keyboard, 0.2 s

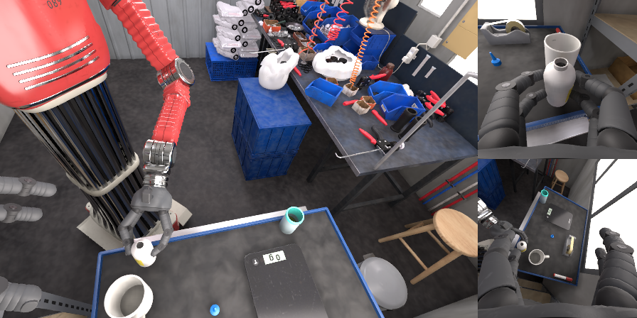R -180 244 69, 73 67 13, 48 -37 -79, 126, tips 18 -74 147, 18 74 147, -18 74 147, -18 -74 147. L -161 584 166, -3 43 -90, -100 -6 0, 39, tips 18 30 146, 18 -25 146, -18 -24 146, -18 28 147. Camera 657, 9 78 62, 99 -11 0

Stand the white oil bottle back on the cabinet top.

L> a11 f12 s3 e2 l2 x15
